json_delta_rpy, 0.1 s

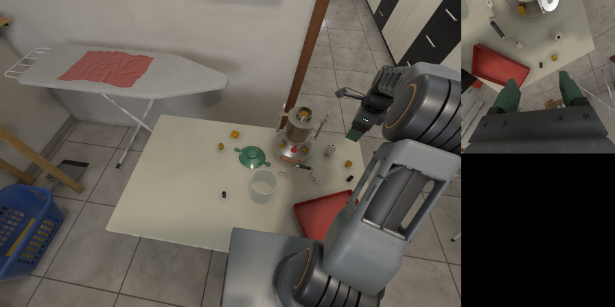R 540 -169 266, 0 0 -100, 90 -43 0, 70. Base. Camera 10 177 812, 56 8 -83, 15 -99 0

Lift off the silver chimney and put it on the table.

{"arm": {"position": {"x": 11.7, "y": 21.7, "z": 7.7}, "rotation": {"roll": 0.4, "pitch": 0.1, "yaw": 2.7}}}
